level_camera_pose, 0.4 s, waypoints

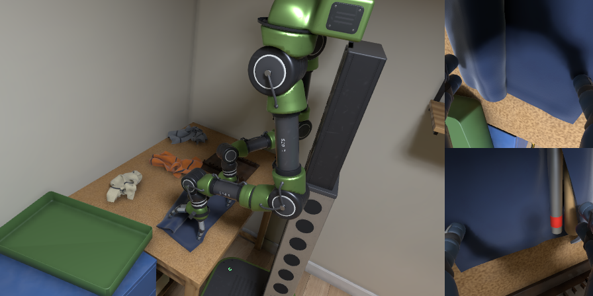R 87 895 1042, -33 93 18, -80 -37 46, 121, tips 0 -69 147, 12 70 147, -12 70 147. L -31 895 839, -33 93 18, 80 38 -46, 122, tips 0 69 146, 12 -70 146, -12 -70 146. Base. Camera 939, 7 52 85, 99 -13 0
R522724511467593518420463546121t500500500i500500500m500500500 L492724460467593518580538454122t500500500i500500500m500500500 B500500500

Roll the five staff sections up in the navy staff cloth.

R529725507467592519420462546126t500487494m500499500 L499724456467593518580538454126t500510496
